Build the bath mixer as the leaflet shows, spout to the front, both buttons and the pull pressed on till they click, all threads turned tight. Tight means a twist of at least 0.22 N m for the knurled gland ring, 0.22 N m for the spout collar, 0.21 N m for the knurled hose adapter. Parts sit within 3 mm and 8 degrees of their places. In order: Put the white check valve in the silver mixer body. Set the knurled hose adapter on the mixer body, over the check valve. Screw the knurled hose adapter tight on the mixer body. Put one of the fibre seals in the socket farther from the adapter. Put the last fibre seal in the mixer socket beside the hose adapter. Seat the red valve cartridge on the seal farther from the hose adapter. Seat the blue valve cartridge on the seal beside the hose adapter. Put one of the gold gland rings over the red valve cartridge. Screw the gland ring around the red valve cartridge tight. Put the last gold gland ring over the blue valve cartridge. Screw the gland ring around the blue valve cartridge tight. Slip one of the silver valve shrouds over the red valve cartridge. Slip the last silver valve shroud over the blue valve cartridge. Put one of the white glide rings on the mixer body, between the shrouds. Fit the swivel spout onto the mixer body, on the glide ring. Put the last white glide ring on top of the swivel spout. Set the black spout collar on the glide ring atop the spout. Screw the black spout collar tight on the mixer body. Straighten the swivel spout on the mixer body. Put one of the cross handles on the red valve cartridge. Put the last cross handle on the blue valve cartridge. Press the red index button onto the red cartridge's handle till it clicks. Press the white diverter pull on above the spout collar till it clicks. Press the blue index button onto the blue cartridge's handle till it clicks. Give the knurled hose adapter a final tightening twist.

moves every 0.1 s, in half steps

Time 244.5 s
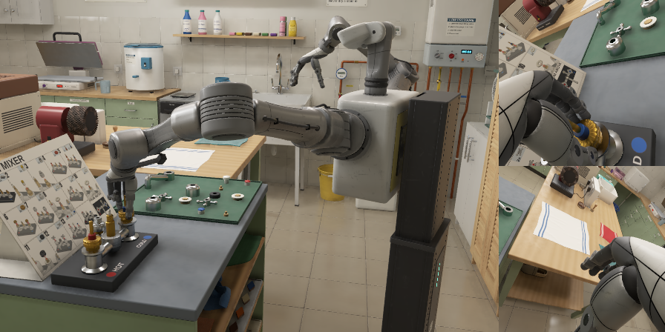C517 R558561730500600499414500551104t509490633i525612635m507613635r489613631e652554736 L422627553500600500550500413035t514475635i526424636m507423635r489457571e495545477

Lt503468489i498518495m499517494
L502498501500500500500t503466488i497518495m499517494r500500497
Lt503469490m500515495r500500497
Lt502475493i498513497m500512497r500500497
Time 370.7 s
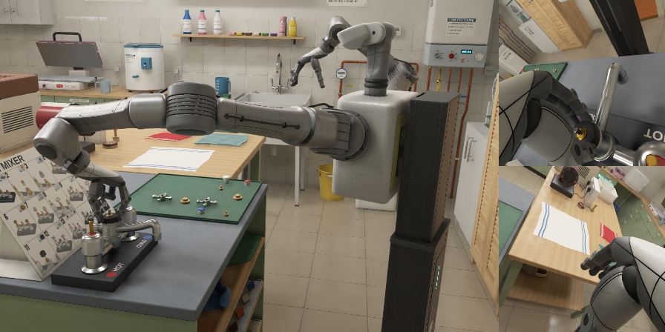C517 R558561730500600499414500551104t509490633i525612635m507613635r489613631e652554736 L418621530500600501421500439026t515471634i526430635m507427635r489453560e476548498

Lt502466487
Lt502466487
L504498505498510499500t502466487e492496516
L502498504498526499500t502466487
L502498504498534499500t502466487
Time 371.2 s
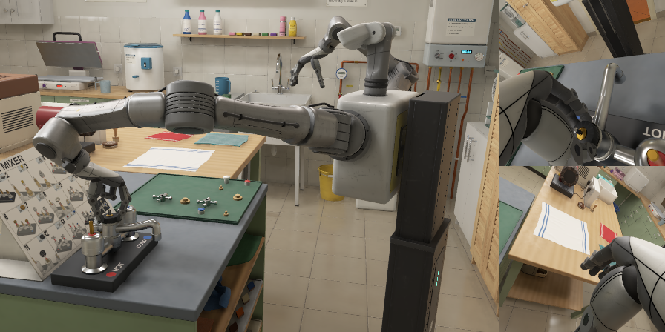C517 R558561730500600500414500551104t509490633i525612635m507613635r489613631e652554736 L418621530500600500418500443026t515471634i526430635m507427635r489453560e474547501

L502498504497530501500t502466487
L504498505497522501500t502466487
Lt502466487
Lt502466487
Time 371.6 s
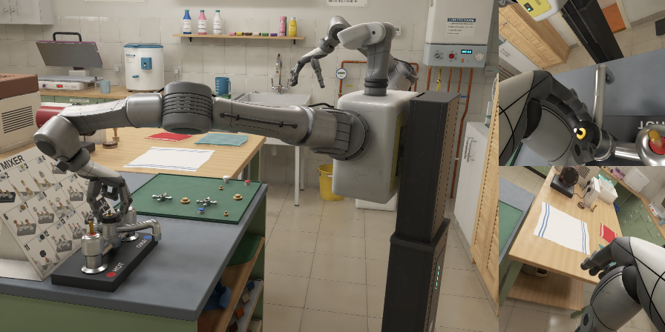C517 R558561730500600500414500551104t509490633i525612635m507613635r489613631e652554736 L418621530500600500409500458026t515471634i526430635m506427635r489453560e473548503

Lt502466487
Lt502466487
L505498503500512500500t502466487
L502498504500526500500t502466487
L502498504498532499500t502466487
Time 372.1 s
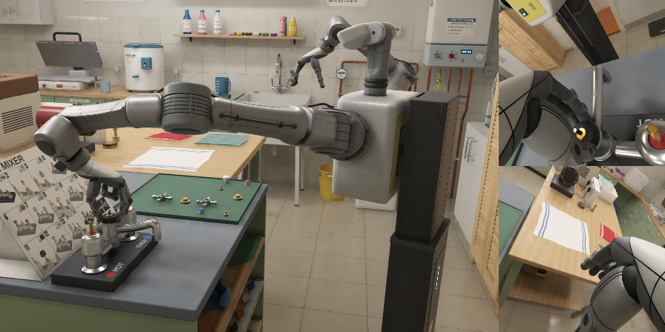C517 R558561730500600500414500551104t509490633i525612635m507613635r489613631e652554736 L418621530500600501406500466026t515471634i526430635m506427635r489453560e472548504

L504498505498530499500t502466487
L504498505498524499500t502466487
Lt501466487
Lt501466487
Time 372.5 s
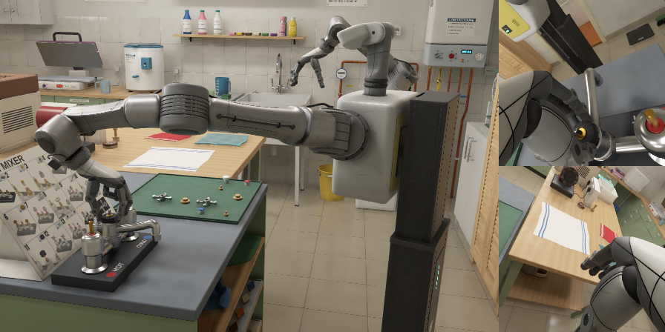C517 R557561730500600500414500551104t509490633i525612635m507613635r489613631e652554736 L418621530500600501402500479026t515471634i526430635m506427635r489453560e471549505

Lt501466487
Lt501466487
Lt500482495i499509497m500508497
Lt500501500i500501500m500501500
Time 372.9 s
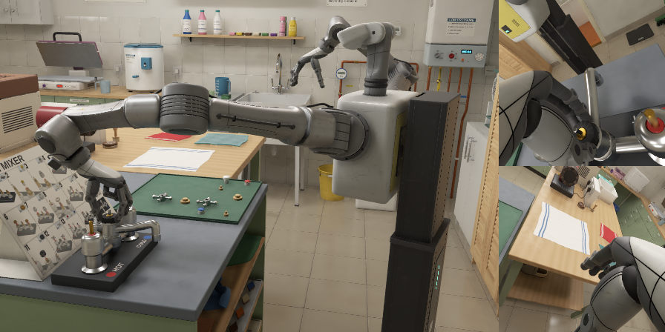C517 R558561730500600499414500551104t509490633i525612635m507613635r489613631e652554736 L418621530500600501402500480027t515471634i526430635m506427635r489453560e471549505

L505496503i500499500m500499500
hold
Lt500499500i500499500m500499500
Li500499500m500498500
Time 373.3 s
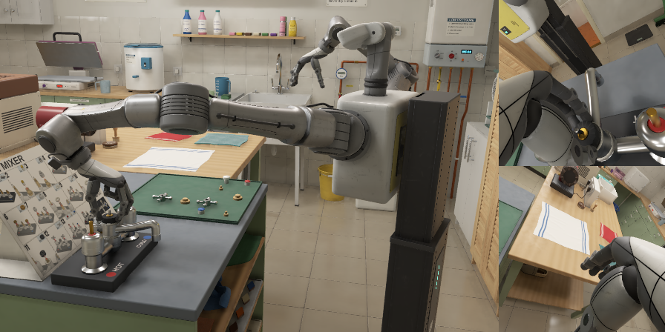C517 R558561730500600499414500551104t509490633i525612635m507613635r489613631e652554736 L418621531500600501402500481032t514475634i526428635m506426635r489453560e471549506

Lt500503499i499494500m500495500
Lt499505499i499491500m500494500r500502505
Li499493500
Lt500502500i500498500m500499500r500501506
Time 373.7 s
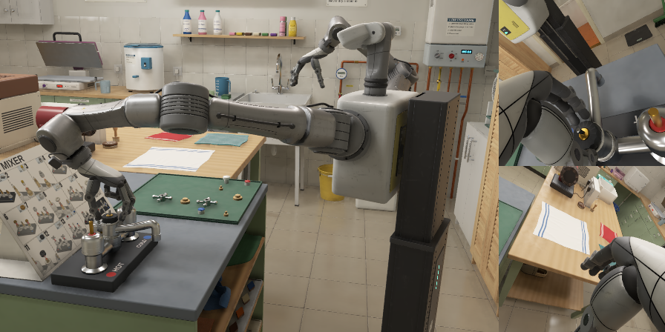C517 R558561730500600499414500551104t509490633i525612635m507613635r489613631e652554736 L418621531500600500402500481043t514479634i525420636m506420635r489455564e471549506

Lt500499500r500501506
Lr500501505
Lr500501504
hold
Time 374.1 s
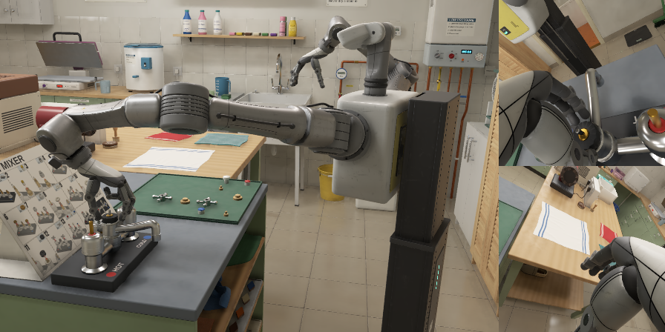C517 R558561730500600499414500551104t509490633i525612635m507613635r489613631e652554736 L418621531500600500402500481042t514478634i526420636m506420635r489456571e471549506

hold
L503472499e500486507
L507446500500496500500
L524440496499478502500
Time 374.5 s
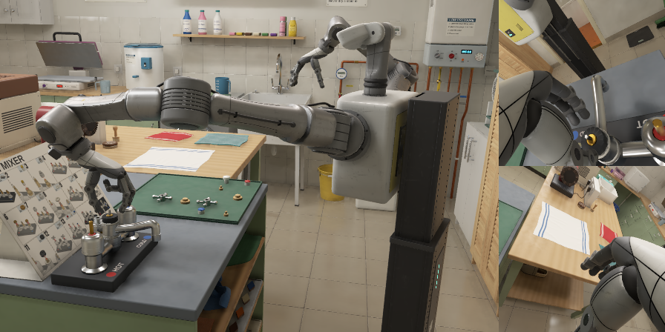C517 R557561730500600499414501551104t509490633i525612635m507613635r489613631e652554736 L419614531500600500402500478042t514478634i526420636m506420635r489456571e472546505

L541452490500458500500i500502500m500501500
L553476485500444500500i500501500m501500500
L560502485501438498500t500491499i500505499m500504499r500500499
L563518484503434499500t500500501i500502500m500501500r500501500
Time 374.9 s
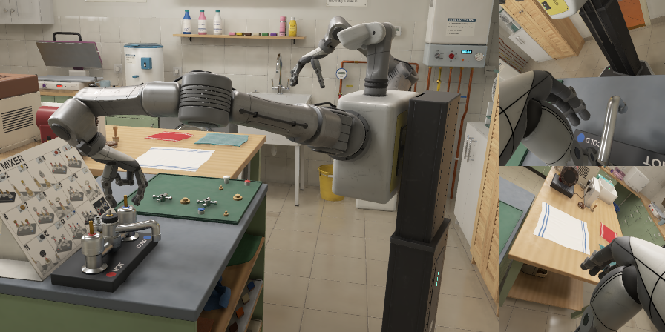C517 R558561730500600499414500551104t509490633i525612635m507613635r489613631e652554736 L430611528500600499420499440035t515474633i526424635m507422635r489456571e484542490

L565522485503432499500t500501500i500501500r500501500
L565522485501432498500t500490498i499506499m500506499r500500499
L561524488501436498500t500499500i500499500m500501500r500499500
L540526492502458501500t500496500i500501500m500502500
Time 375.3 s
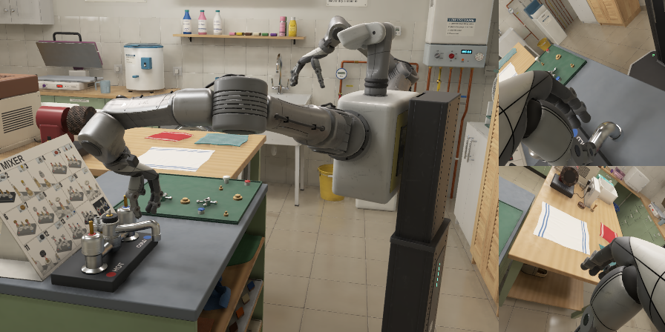C517 R558561730500600499414501551104t509490633i525612635m507613635r489613631e652554736 L443616525500600499455499411030t515472633i525426635m507425635r489456571e502541473

L519530495502482501500t499505501i501496501m500498501r500500501
L505530499
L503526499
L503514499
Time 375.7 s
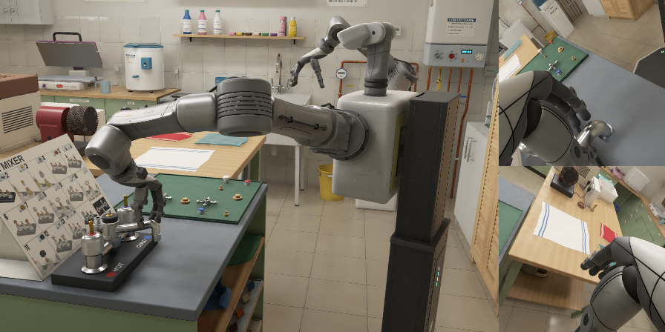C517 R557561730500600499414501551104t509490633i525612635m507613635r489613631e652554736 L443622525500600500459500409035t514475634i526423636m507424635r489457572e504542472

hold
hold
hold
hold
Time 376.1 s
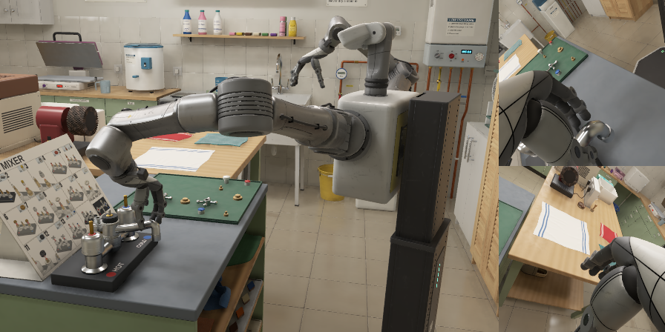C517 R558561730500600499414500551104t509490633i525612635m507613635r489613631e652554736 L444622525500600500459500409035t514475634i526423636m507424635r489457572e504542472

L500498500
hold
L500496500
hold
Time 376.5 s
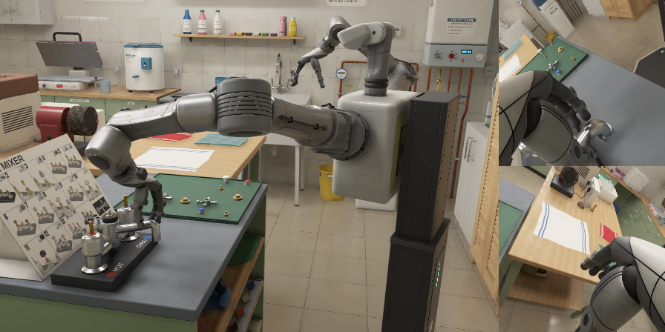C517 R558561730500600499414500551104t509490633i525612635m507613635r489613631e652554736 L443622525500600500459500409035t514475634i526423636m507424635r489457572e504542472

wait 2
Lt500497500i500504500m500503500
Lt501495500i500506500m500505500
Li500506500m500505500
Lt501496500i500506500m500505500
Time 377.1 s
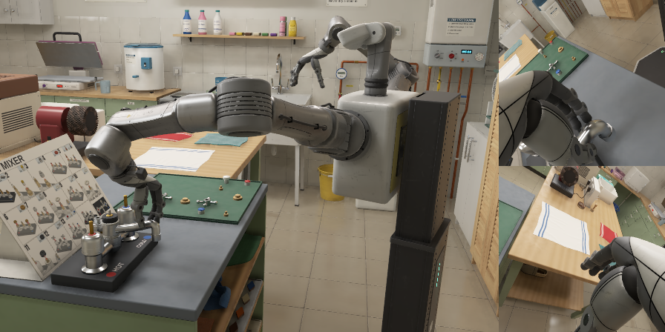C517 R558561730500600499414500551104t509490633i525612635m507613635r489613631e652554736 L443622525500600500459500409026t515471634i526429636m507428635r489457572e504542472

Li500506500m500505500
Lt500497501i500506500m500505500
Lt500497500i499501499m500505500
Lt500501500m500505500
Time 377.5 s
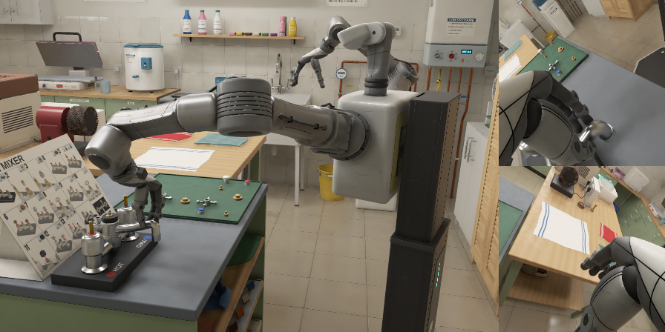C517 R558561730500600499414500551104t509490633i525612635m507613635r489613631e652554736 L443622525500600500459500409019t515469635i526432636m507434635r489457572e504542472

L501500498m500505500
Lt500498500m500500499
Lt501492498i500504499m500502498r500500499
Lt501486497i499506499m500505498r500500497
Lt501485496i499508498m500507497
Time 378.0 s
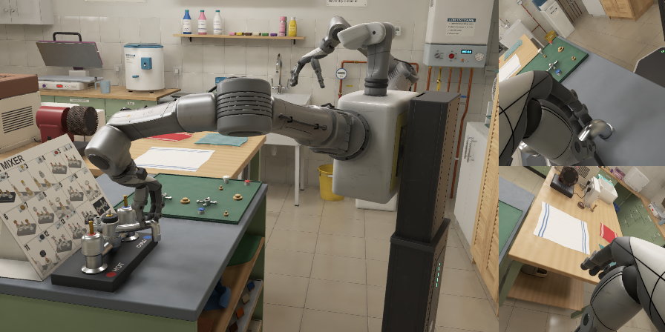C517 R558561730500600499414500551104t509490633i525612635m507613635r489613631e652554736 L443622525500600500459500409017t516467634i526432635m507436635r489457570e504542472

Lt501486496r500500497
L503498499500498500500t501487496i499508498r500500497
L503498502500496500500t501487496r500500497
L504498505500496500500t501487496r500500497
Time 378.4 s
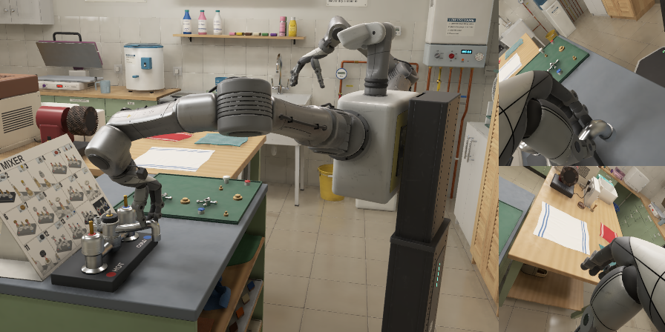C517 R558561730500600499414500551104t509490633i525612635m507613635r489613631e652554736 L443622525500600500460500408016t516467634i525433635m507437635r489456566e504542472

L504498505500496500500t501486496r500499497
L504498505500494500500t501485496r500499497
L504498505502494501500t501485496i499506498m499505498r500499497
L503498507502496501500t501485496
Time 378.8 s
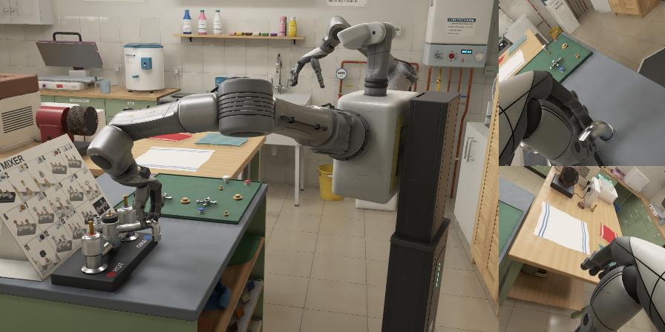C517 R558561730500600499414500551104t509490633i525612635m507613635r489613631e652554736 L443622526500600500464500407016t515468634i525434635m507438634r489455562e505542471

L505500508500496500500t501484496m500504499r500499498
L504500509500494500500t501484495m500503499
L504500509500494500500t501484495r500498499
Lt501484495i500504499
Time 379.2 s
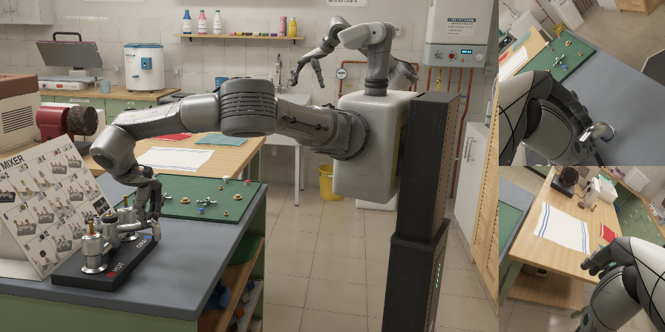C517 R558561730500600499414500551104t509490633i525612635m507613635r489613631e652554736 L444622526500600499467499406016t515469634i525436635m507439634r489454560e505542471

Lt501483495i500503499
Lt501483496
Lt501483496
Lt501483496m500502500
L503498507501498498500t501483496
L504500509t501483495
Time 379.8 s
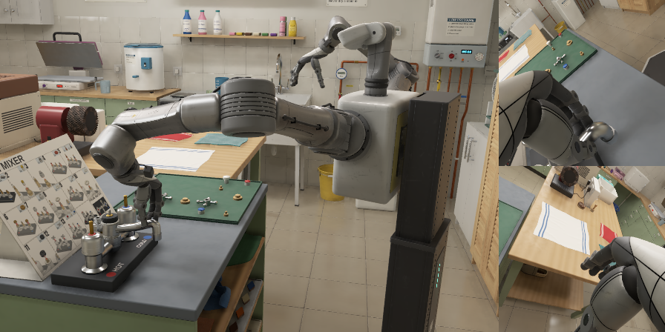C517 R558561730500600499414500551104t509490633i525612635m507613635r489613631e652554736 L444622527501600499468500405016t515469635i525436635m507439635r489453560e505542471

L504500509502496501500t501483495m500502499
L504500509502496501500t501483495
L505500510500496500500t501483495
L504500512500496500500t501483495
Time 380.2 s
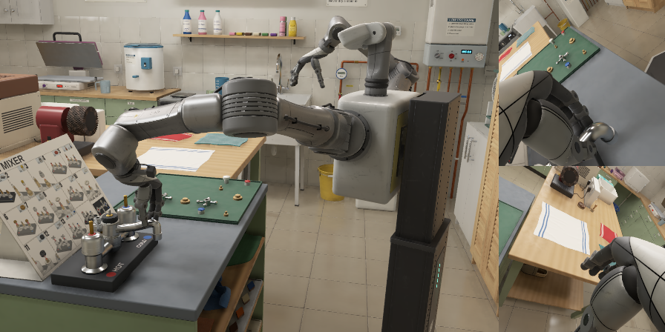C517 R558561730500600500414500551104t509490633i525612635m507613635r489613631e652554736 L444622527500600499471499404016t515470635i525436634m507439634r489453560e506542470

Lt501482495
Lt501482495m500501500
Lt501482495
Lt501482495
Lt501482495
Lt501491498i500501500m500501500
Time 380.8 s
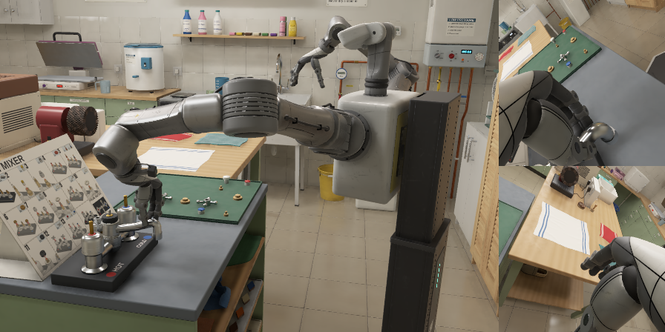C517 R558561730500600500414500551104t509490633i525612635m507613635r489613631e652554736 L444622528500600499472499404016t515470635i525436634m507439635r489453560e506542470

Lt500501500i500501500m500500499
Li500499500m500499500
Lm500498500
L502500504t500498500i500498500
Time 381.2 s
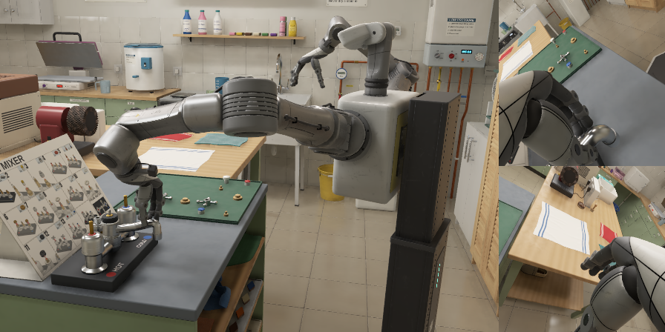C517 R558561730500600499414500551104t509490633i525612635m507613635r489613631e652554736 L444622528500600499472499404022t514475635i525436634m507438634r489453560e506542470

Lt500498499i500498500m500498500
Lt500500499i500495500m500495500
Lt500502499i500490501m500487501r500502505
Lt500502499i500491501m500488501
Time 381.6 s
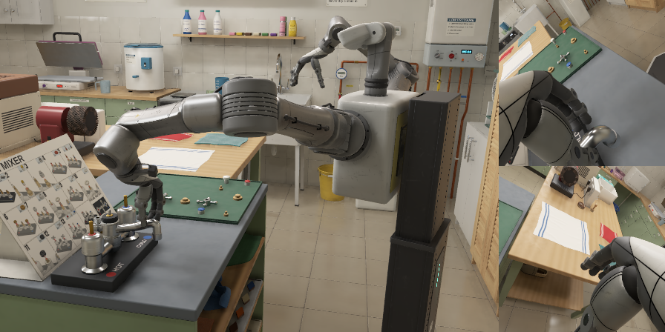C517 R558561730500600499414500551104t509490633i525612635m507613635r489613631e652554736 L444622529500600500472500404033t514478634i525428635m507429635r489454563e506542470

Lr500501506
Li500497500m500497500r500501506
Lr500501505
Lt500499500r500501504
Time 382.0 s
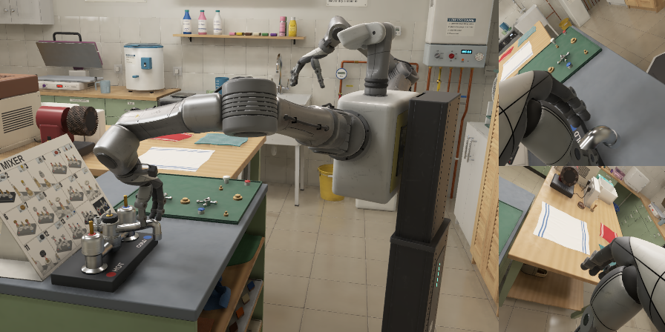C517 R558561730500600499414500551104t509490633i525612635m507613635r489613631e652554736 L444622529500600500472500404039t514478634i525424635m507424635r489456570e506542470

hold
hold
Lt500499500
L503498499
L505498499t500498500
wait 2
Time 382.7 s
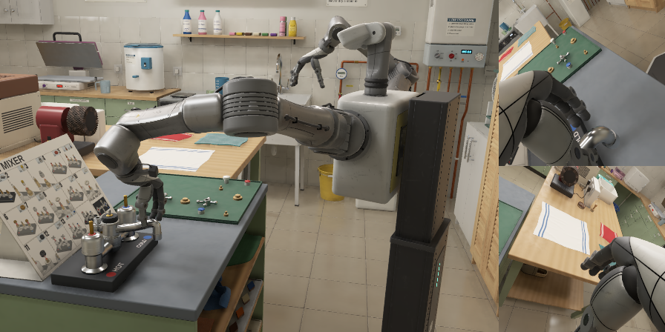C517 R558561730500600499414500551104t509490633i525612635m507613635r489613631e652554736 L444622528500600500472500404038t514478634i525423635m507424635r489456571e507542470

hold
L503484499
L503470499
L503464499
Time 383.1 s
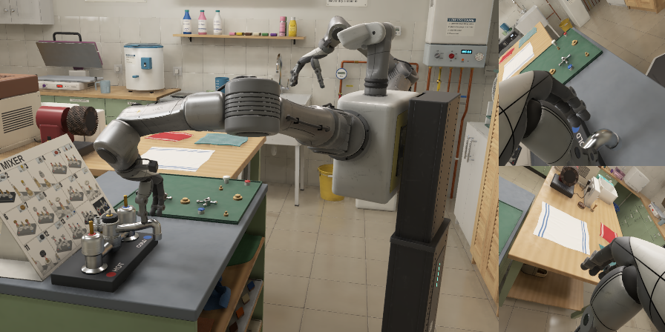C517 R558561730500600499414501551104t509490633i525612635m507613635r489613631e652554736 L444619528500600500472500404037t514477634i525423635m507424635r489456571e508542470

L502466501
L500480500t500499500
hold
hold
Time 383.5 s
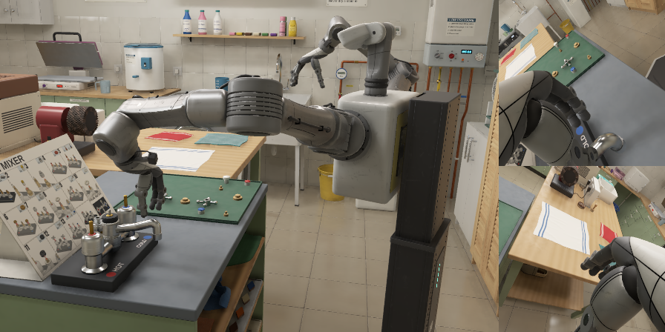C517 R558561730500600499414500551104t509490633i525612635m507613635r489613631e652554736 L444615528500600500472500404036t514476634i525423635m507424635r489456571e508541469

L503498499
hold
Lt499503501i499495501m500504498
Lt497514502i497483503m499518486
Lt496525501i494476501m499528465
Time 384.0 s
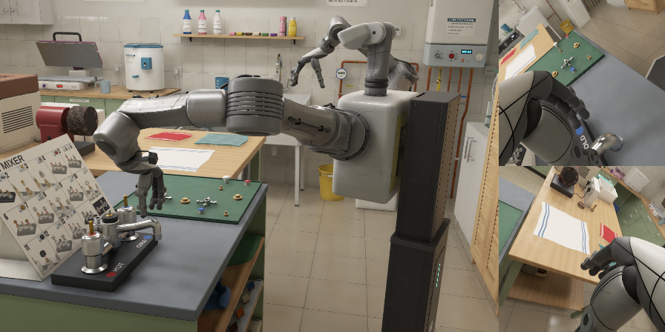C517 R558561730500600499414500551104t509490633i525612635m507613635r489613631e652554736 L444615528500600500472500404041t513481635i524416637m506431631r489456571e508541469

Lt496528498i495472497m500523455
Lt497520497i494481496m501510467
Lm501500483
Lm500499492
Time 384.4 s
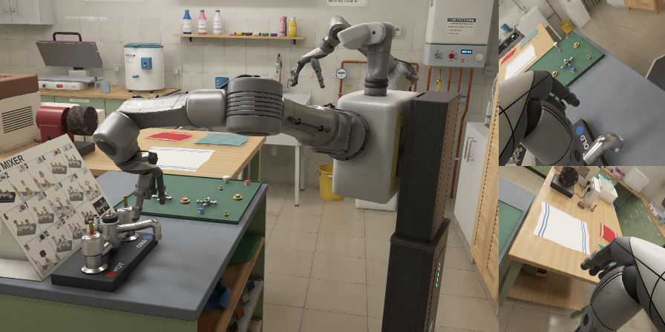C517 R558561730500600499414500551104t509490633i525612635m507613635r489613631e652554736 L444615528500600500472500404072t509509633i517388634m506453585r489456571e508541469

hold
hold
hold
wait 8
L502476504
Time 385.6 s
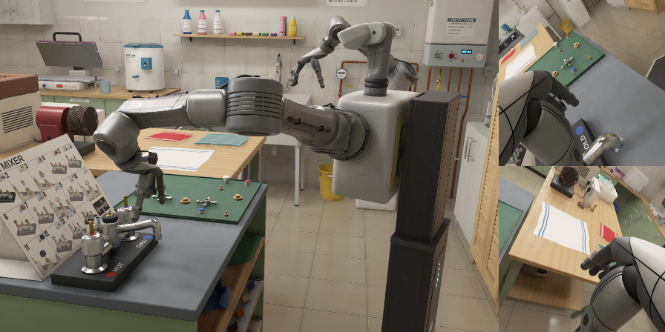C517 R558561730500600499414500551104t509490633i525612635m507613635r489613631e652554736 L444615528500600500472500404073t509510633i516388634m506453580r489456571e508541469

L501460514500502500500t501496501i500507502
L495476546500508500500t501493501i500510502
L489504580500516500500t502490501i500512501
L487520599500518500500t502490500i500511500e430494551
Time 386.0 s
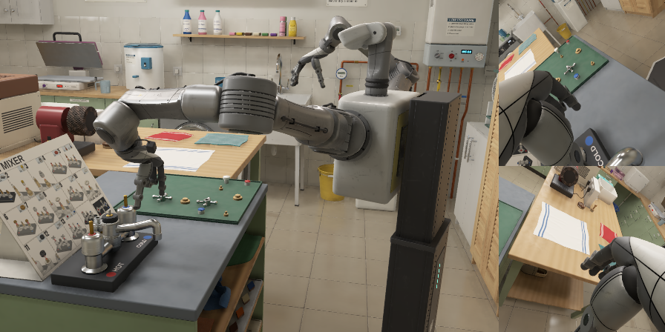C517 R558561730500600500414500551104t509490633i525612635m507613635r489613631e652554736 L443611538500600500466500406061t510502634i516398636m506453580r489456571e503541473

L487524602500518500500t502491500i500510500
L488520600502520501500t502491500i500509500
L490522597502520501500t502490500i500510500
L489522596502518501500t502490500i500510500
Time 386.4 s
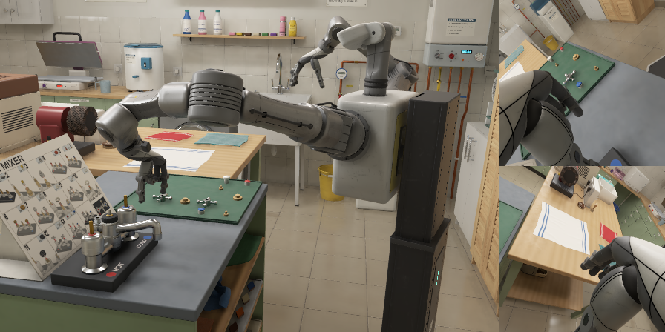C517 R558561730500600499414500551104t509490633i525612635m507613635r489613631e652554736 L440616560500600499453500412042t512490634i516411636m506453580r489456571e488540486

L489522596502518501500t502491500i500510500e434504579
L488522598502518501500t502491500i500510500e437504586
L488522600502518501500t501492500i500506500
L489522599502520501500t501492500i499504500
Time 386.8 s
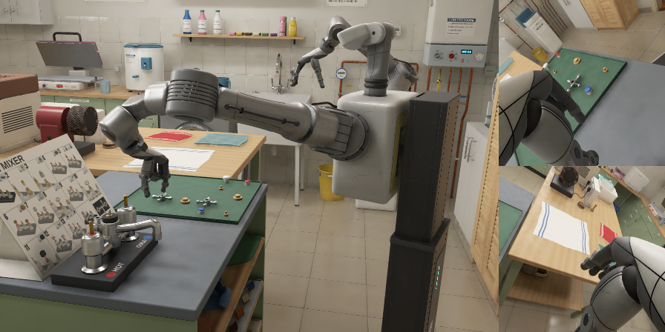C517 R558561730500600499414500551104t509490633i525612635m507613635r489613631e652554736 L437622581501600500441500419025t514479634i517423636m506453580r489456571e474542504

L489522596500520500500t500500499i500506499r500500499
L488522598500518500500t500502500i500502500r500501500e453522600
L488522598502518501500t500499500e460524602
L488522598501518503500t500497500i500503499e466530603
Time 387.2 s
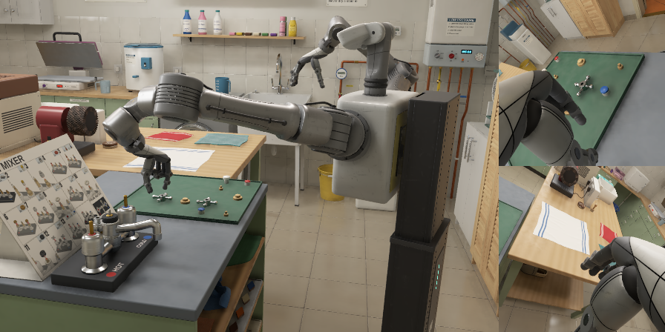C517 R558561730500600499414500551104t509490633i525612635m507613635r489613631e652554736 L434627603501600500430500429022t514477634i517425636m506453580r489457571e464546525

L488522598501518503500t501491499i501509498m500500497r500499498e472532609
L488522598502518501500t500498500i499499500m501500500r500499500e478538613
L488522598502518501500i499496501m500500501e484544619
L489524596502520501500r500500501e494546625
